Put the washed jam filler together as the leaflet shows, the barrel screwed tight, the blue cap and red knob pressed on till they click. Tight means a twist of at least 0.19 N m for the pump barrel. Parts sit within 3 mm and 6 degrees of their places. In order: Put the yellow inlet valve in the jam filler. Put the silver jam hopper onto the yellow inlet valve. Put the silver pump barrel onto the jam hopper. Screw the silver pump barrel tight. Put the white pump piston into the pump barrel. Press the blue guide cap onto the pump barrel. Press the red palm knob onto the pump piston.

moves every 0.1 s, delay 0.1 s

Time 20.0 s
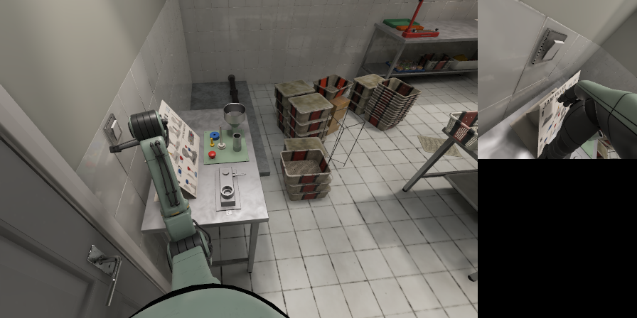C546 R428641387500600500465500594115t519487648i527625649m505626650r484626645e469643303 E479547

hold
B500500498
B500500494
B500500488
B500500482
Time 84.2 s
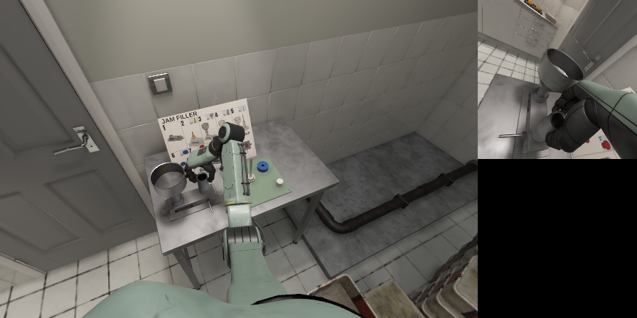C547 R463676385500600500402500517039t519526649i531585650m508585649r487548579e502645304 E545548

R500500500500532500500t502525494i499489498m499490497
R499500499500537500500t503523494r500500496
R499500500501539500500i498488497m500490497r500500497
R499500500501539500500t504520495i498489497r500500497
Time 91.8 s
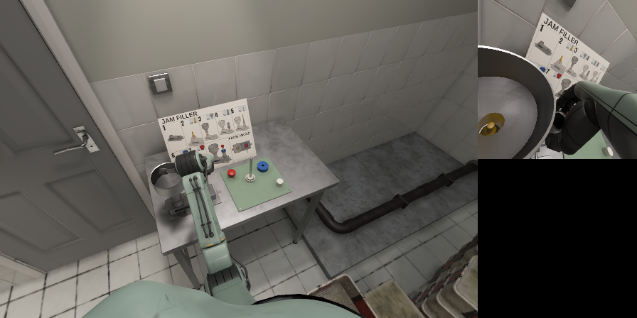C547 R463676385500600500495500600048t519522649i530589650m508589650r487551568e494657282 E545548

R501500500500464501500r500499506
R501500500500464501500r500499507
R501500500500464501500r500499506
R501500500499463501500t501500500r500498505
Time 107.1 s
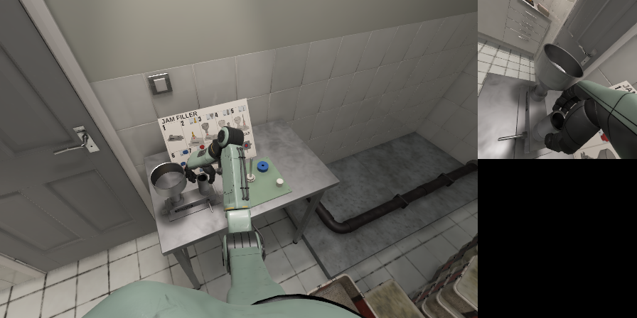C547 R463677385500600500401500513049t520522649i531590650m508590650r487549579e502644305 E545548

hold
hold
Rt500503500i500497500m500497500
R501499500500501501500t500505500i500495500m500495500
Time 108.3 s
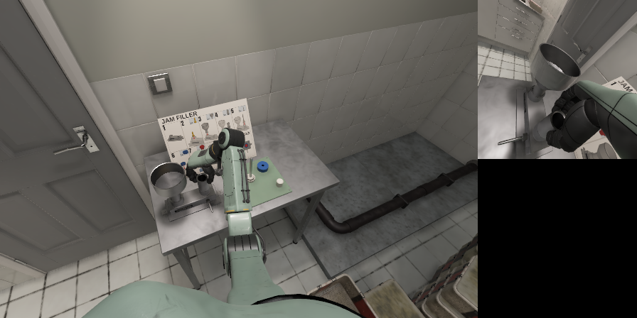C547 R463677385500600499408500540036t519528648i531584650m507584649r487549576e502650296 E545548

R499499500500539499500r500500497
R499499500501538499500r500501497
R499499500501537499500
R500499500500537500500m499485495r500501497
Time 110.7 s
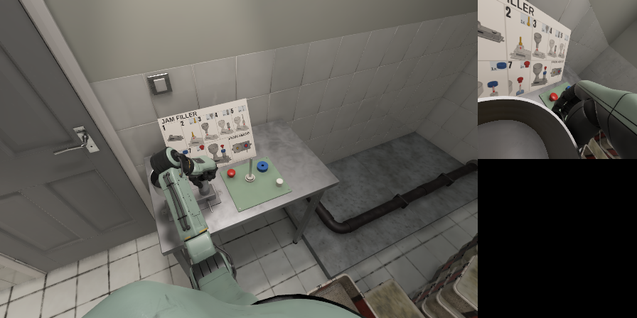C547 R464677385500600500569500573032t507530647i532584650m507579648r487552567e483651289 E545548

R496500501499498501500t503500500i500501500
R497500501500498500500t503500500i500502500m500500499
R498500500500496500500t503496500i500505500m500504499r500499501
R498500500500493500500t508491501i500509500m501509500r500498506
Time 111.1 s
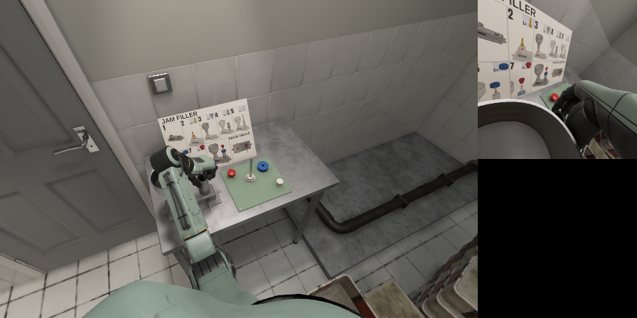C547 R463677385500600500567500574037t508528647i532586650m507582649r487552567e484651288 E545548

R499501500500491500500t511491501i499507500m501511501
R500501500499491500500t508495501i499503500m501507501r500499507
R500500500500494501500t503500501i499499500m500502501r500499506
Rt501501501r500499506
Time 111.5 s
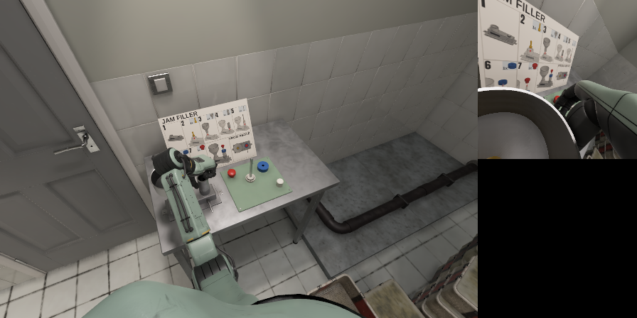C547 R463677385500600500558500582054t519519648i531593650m508593649r487549575e485653287 E545548

hold
hold
R500490500
R503479501
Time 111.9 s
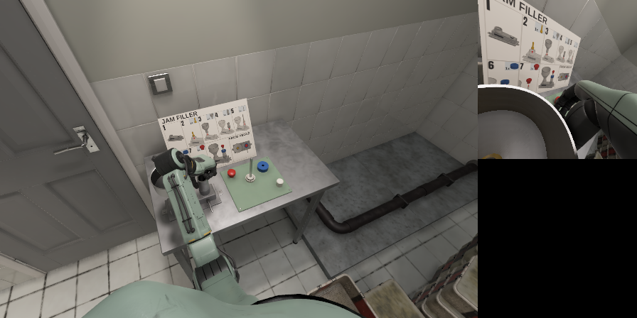C547 R463677385499600500557500582053t519520649i530592650m508592650r487548579e485652287 E545548

R515475506500499499500
R528476513500497499500
R539482519501497499500
R547489522502497499500
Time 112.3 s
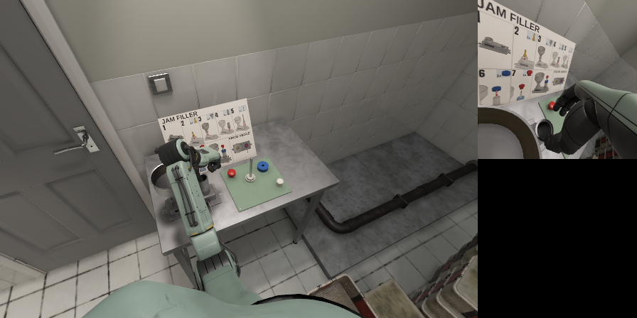C547 R472666389500600501554499584053t519520649i530592650m508592650r487548579e489650292 E545548

R549494522502496499500
R547494522502496499500
R545495522502497499500
R544496521503497499500
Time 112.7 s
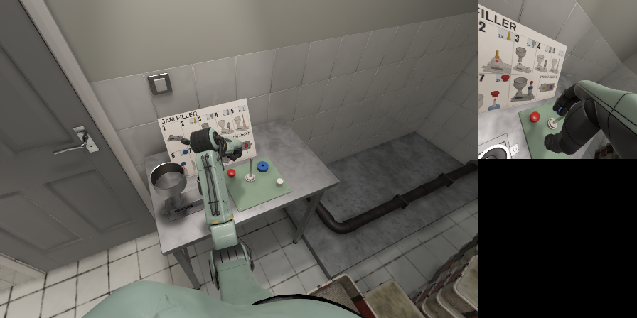C547 R493663399502600503550497587052t519520649i530592650m508592650r487548579e498649297 E545548

R542498519503497499500
R537500516502497499500
R527503512501498499500
R517505508501499499500
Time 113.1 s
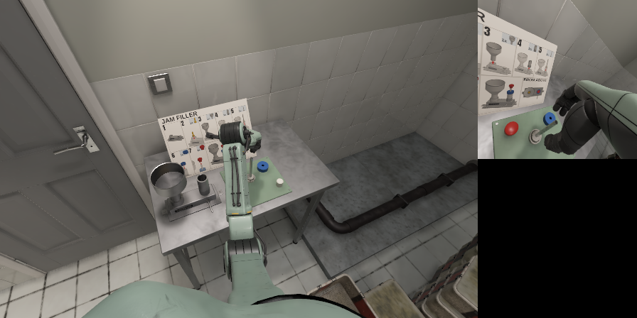C547 R510663408503600505545494589052t519520649i530592650m508592650r487548579e505648300 E545548

R507504504
hold
hold
R500506499501500500500t500502500i500499500m500499500
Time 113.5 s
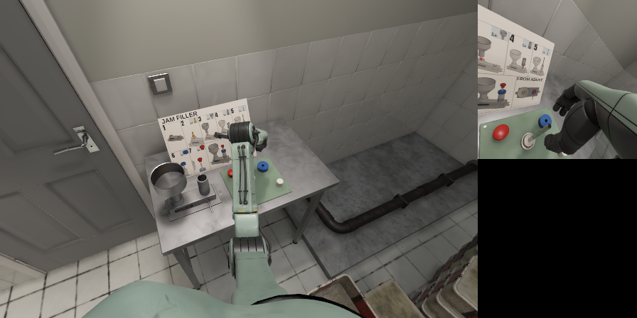C547 R513664409503600506545493589052t519520649i530592650m508592650r487548579e506648300 E545548

R500512500502500500500t500506500i500495500m500495500
R500516500t500509500i500492500m500492500
R499518500t500511500i500490500m500490500
R499516500t500503499i500499500m500499500
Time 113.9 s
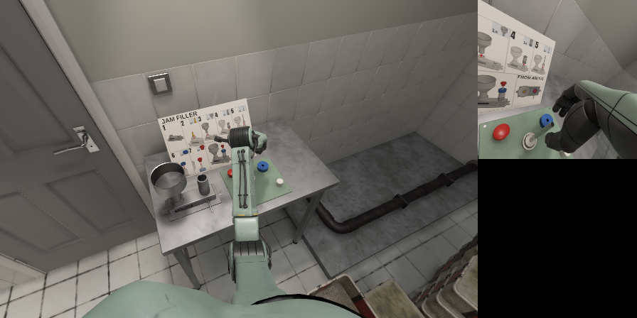C547 R513670409503600508545492589039t519527649i530586650m508586650r487548579e506650297 E545548

R500511500t501512497i500494499m500494498r500500498
Rt500501500i500498500m500498500r500500501
R500502499t500501501i500496501m500496501r500500501
Rt500501500i500499500m500500501r500500501
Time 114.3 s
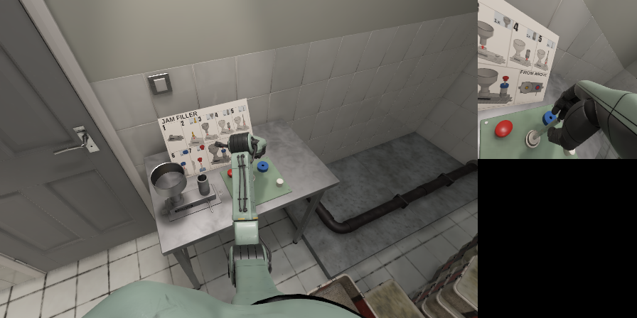C547 R513674409503600508545492589027t520534648i530580650m508581649r487548579e506651296 E545548

R500500500t501515496i499492498m500493498r500500497
Rt500502499i500498499m500498499r500500499
Rt499496502i501501501m500500501r500500501
Rt499494502i501501501m500500501
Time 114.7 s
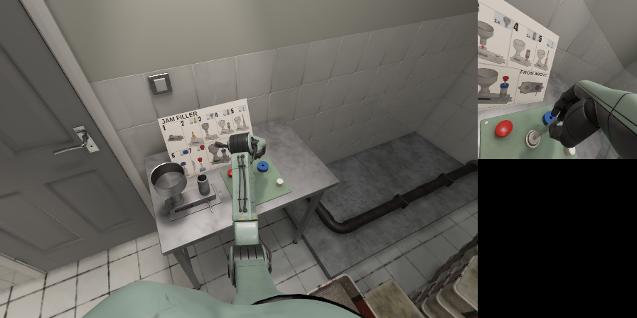C547 R513674409503600508545492589017t520540647i530576649m508577649r487548578e506651296 E545548

Rt500500501i500497501m500496501
Rt500505500i500495500m500495500
Ri500495500m500495500
Rt500504500i500494500m500495500
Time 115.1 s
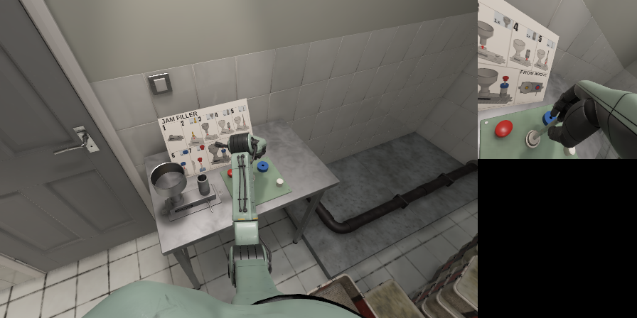C547 R513674409503600508545492589016t519539649i531574650m508574650r487548580e506651296 E545548

Rt500504500i500495500m500495500
Rt500504500i500494500m500495500
Rt500504500i500494500m500495500
Rt500504500i500494500m500495500
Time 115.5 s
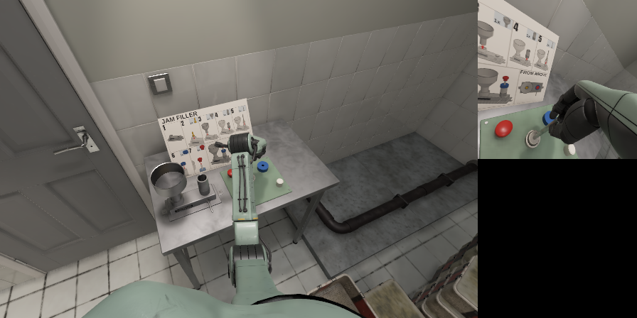C547 R513674409503600508545492589005t519543649i531567650m508568650r487548580e506651296 E545548

Rt500502499i500499499m500499499
Rt501506498i499498498m500498498r500500498
Rt501509496i499497498m500496497r500500496
R500495500t501509497
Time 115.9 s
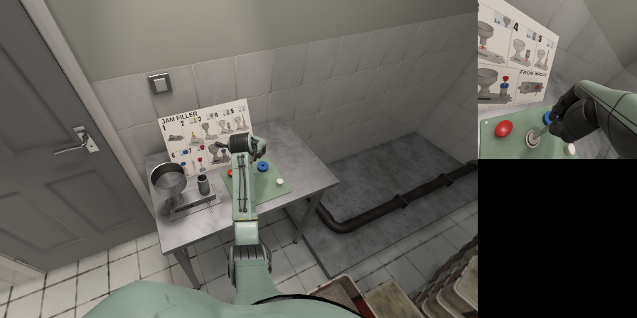C547 R513674409503600508545492589002t520545648i531565650m508567650r487548579e506651296 E545548

R500486500i499496499m499495498r500500496
R496476498500498499500r500500497
R487467493500495499500r500500497
R478464489500493500500m500496498r500501497
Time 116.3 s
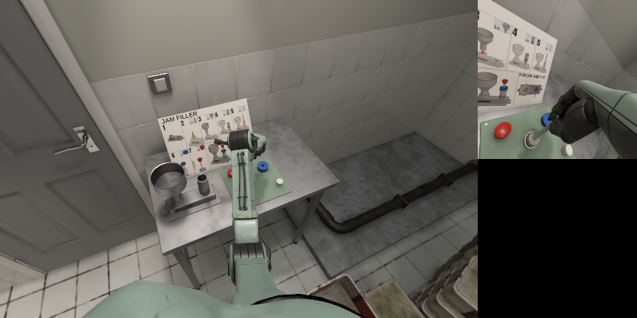C547 R512666408504600508543491590001t520545648i531565650m508566649r487549574e505649297 E545548

R471466485499492500500
R466469483499490500500r500501497
R464470483499489501500
R464472483499489501500i499496498r500501497
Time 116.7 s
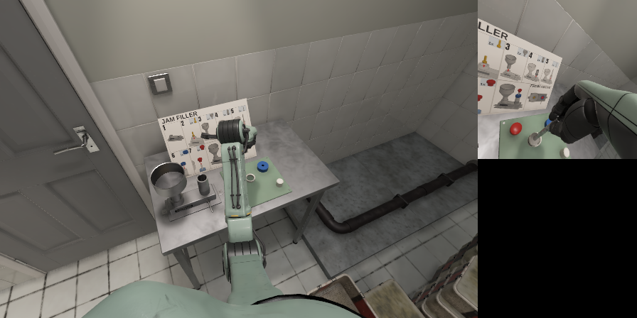C547 R498652402503600509530491595001t520545648i531565650m508565649r487550571e501648298 E545548

R464473482499489500500
R464474482499489500500
R464476482499489500500t501508498r500501499
R465478482499489501500
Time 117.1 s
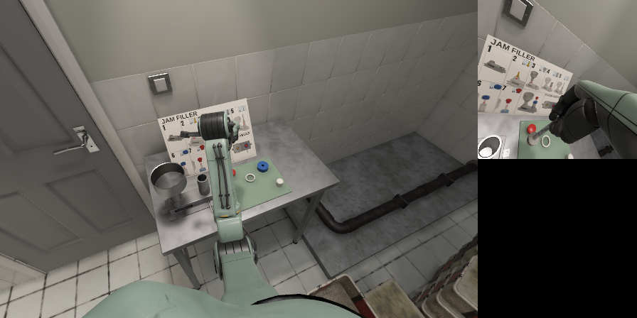C547 R483640394501600509514491599001t520545648i531565649m508565649r487551568e495647300 E545548

R466480483500489501500
R468486484500490500500
R469493485499491500500
R477501489499493501500
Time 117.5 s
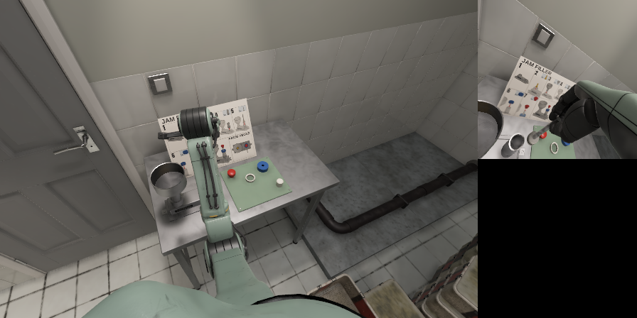C547 R468633386500600509498491600000t520546648i531565649m508565649r487551568e489645300 E545548

R489509494500496501500
R498511498
R500506500
hold
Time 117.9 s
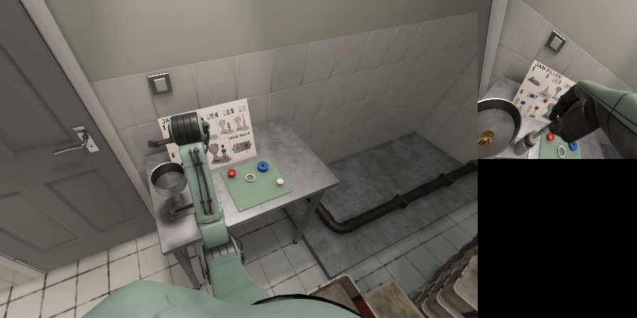C547 R463636384499600509493491599000t520546648i531565649m508565649r487551568e489647297 E545548

hold
hold
hold
hold
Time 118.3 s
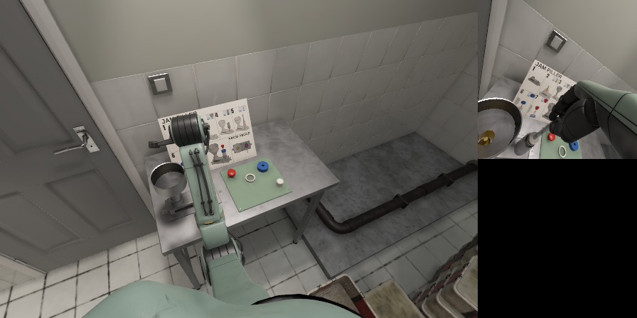C547 R463636384499600509493491599000t520546648i531565649m508565649r487551568e489647297 E545548

hold
hold
R500503499500500499500
R501506499
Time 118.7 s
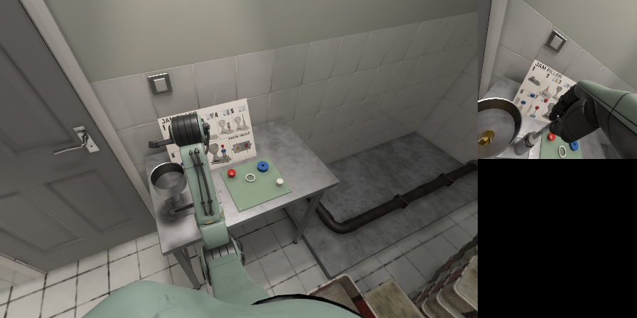C547 R463637384499600509493491599000t520546648i531565649m508565649r487551568e489648297 E545548

R501507500
R500506500
R500505500
R500504499
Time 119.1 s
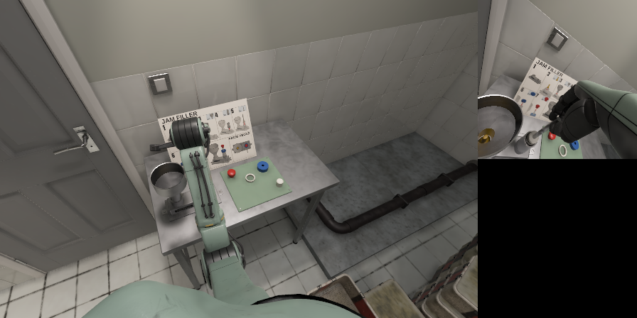C547 R463640384500600509493491599000t520546648i531565649m508565649r487551568e490649295 E545548

R500502499
hold
hold
R500506500
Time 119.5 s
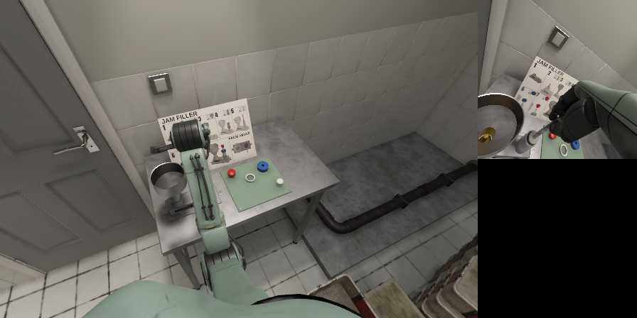C547 R463641384500600509493491599000t520546648i531565649m508565649r487551568e490649294 E545548

R500513500
R500519500
R500522500
R501524499
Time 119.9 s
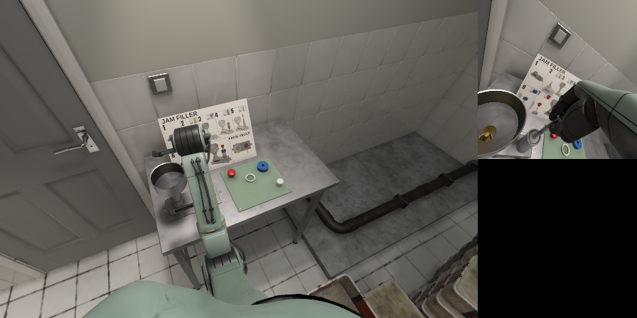C547 R463647384500600508493492599000t520546648i531565649m508565649r487551568e491652290 E545548

R501524499500500500500
R500522499
R500518500
R500513500
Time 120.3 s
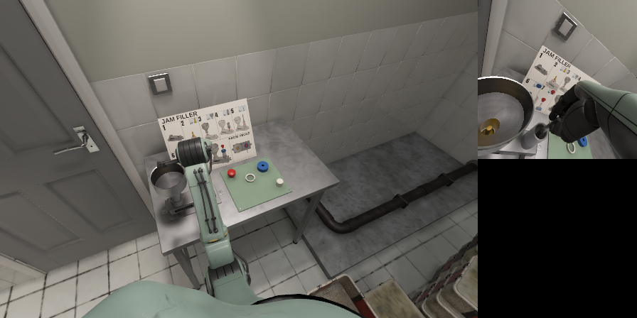C547 R463658384500600508493492599000t520546648i531565649m508565649r487551568e493655285 E545548

R500508500
hold
R500500499
hold
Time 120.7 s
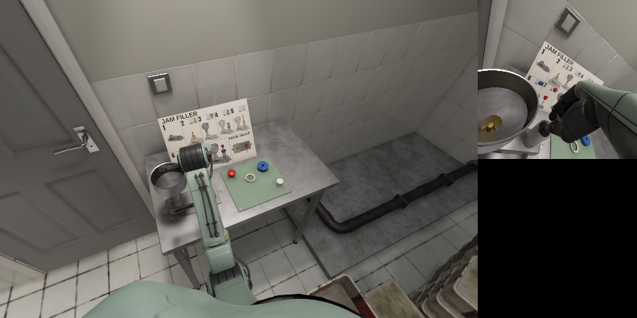C547 R463661384500600508493492599000t520546648i531565649m508565649r487551568e494656283 E545548

hold
R500500500
Rt500504498i499499499m500500499r500499502
Rt500496500i500506500m500506500r500497507
Rt500491501i500511501m500510501r500498508
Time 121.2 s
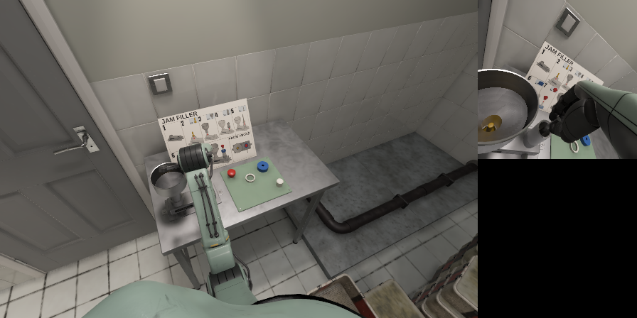C547 R463661384500600508493492599001t520546648i531566649m508567649r487551569e494656283 E545548

Rt500490501i501510501m500510501r500499507
Ri500507500r500500506
Ri500502500m500502500
hold
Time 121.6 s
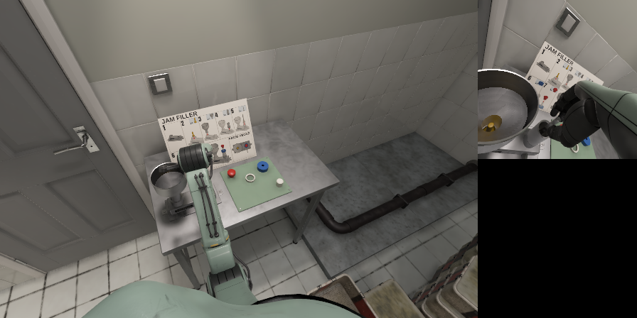C547 R463661384500600508493492599022t520536649i531577650m508577650r487549578e494656283 E545548

hold
hold
R500491500t500497500i500503500m500503500
R502482501t500493500i500506500m500506500
R509480506t500490500i500509500m500509500
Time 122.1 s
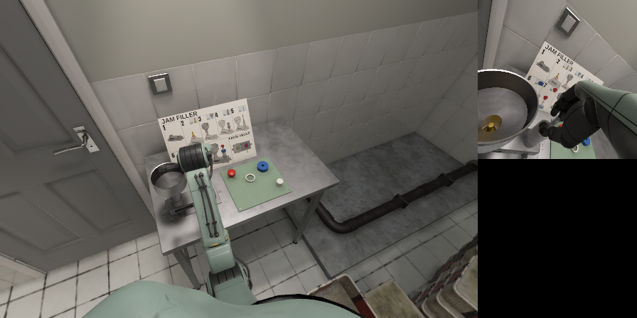C547 R463658384500600508493492599025t520534649i531578650m508579650r487549580e493655285 E545548

R518486512499500500500t500489500i500511500m500511500
R529500518498500500500t500489500i500511500m500511500
R536515523t500489500i500511500m500511500
R538522524499500500500t500490500i500510500m500510500
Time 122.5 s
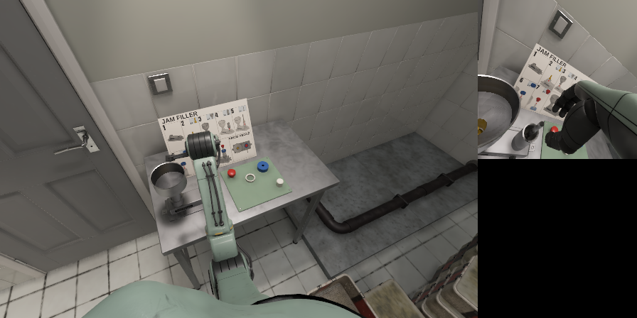C547 R473656390500600507493493600052t520521649i531592650m508592650r487549580e498653291 E545548

R538523524499501500500m500506500
R538524524499501500500
R537525523
R537524523500500500500
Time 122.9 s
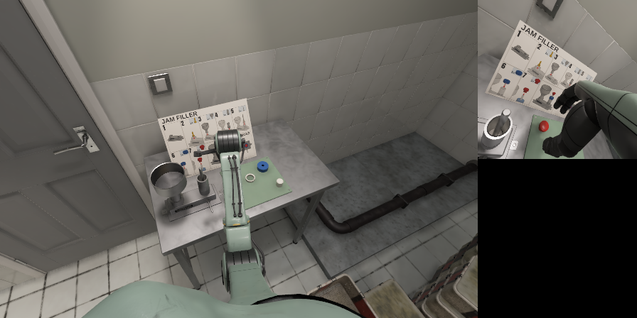C547 R490666401500600504493496600067t520513649i531600650m508599650r487549580e505651294 E545548

R536524523499500500500
R535524522
R534523522500500500500
R533522521
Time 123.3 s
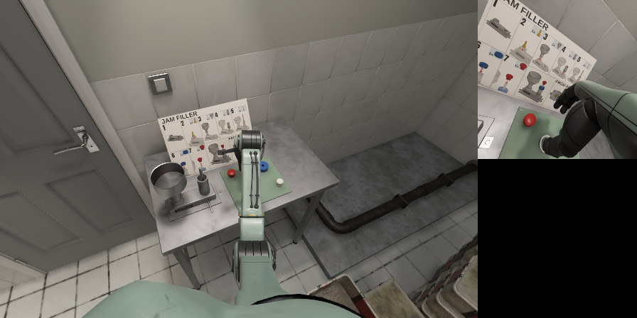C547 R506677411500600502493498600068t520513649i531600650m508599650r487549580e511648300 E545548

R532521520500500499500
R530522519
R528521518500500500500
R527520517
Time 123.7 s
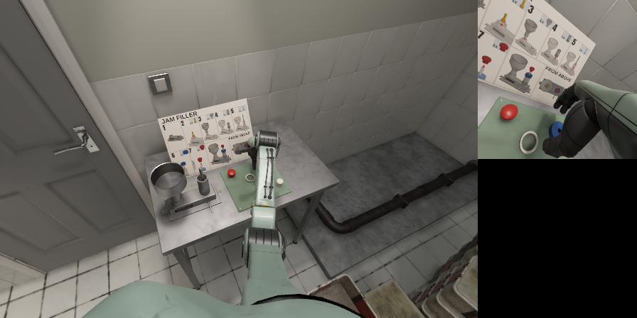C547 R520687420500600500493500600068t520513649i531600650m508599650r487549580e518642307 E545548

R524519516
R518517511500501499500
R510513507
R504507503
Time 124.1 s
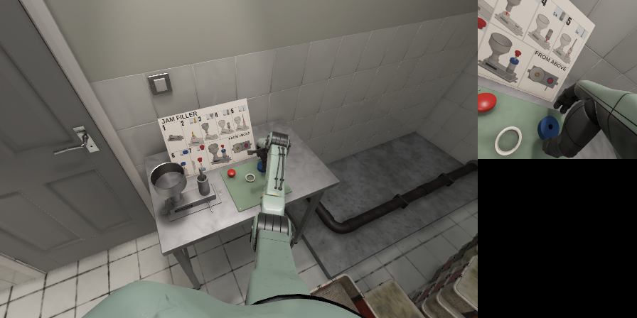C547 R529695426500600499493501600068t520513649i531600650m508599650r487549580e521636312 E545548

R501502500501500500500
hold
hold
R499506501
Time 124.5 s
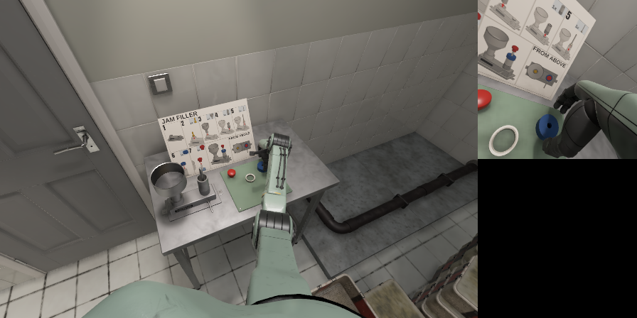C547 R530696426500600500493500600068t520513649i531600650m508599650r487549580e522636312 E545548

R498512501
R499515500
R500516500501500500500
R500514500
